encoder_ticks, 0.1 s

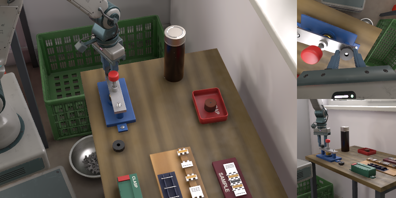R joints 5 20 16 126 -9 35 5, 444 66 83, 0 0 -100, -23 97 0, 35. Torso joints 431. Base. Camera 102 -978 1180, 27 60 -75, 90 -43 -2
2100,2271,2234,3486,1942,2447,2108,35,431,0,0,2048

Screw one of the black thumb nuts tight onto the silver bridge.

2026,2267,2149,3487,1991,2441,2404,25,430,0,0,2048
